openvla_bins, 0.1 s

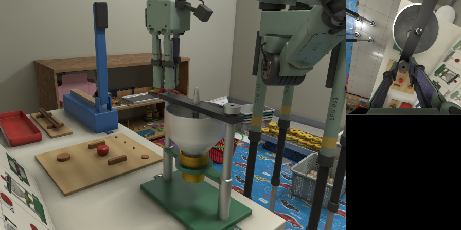R -8 -76 578, -1 95 31, -50 26 -82, 25. Camera 1158, 1 -95 -31

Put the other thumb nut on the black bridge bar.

128 129 128 128 128 128 26
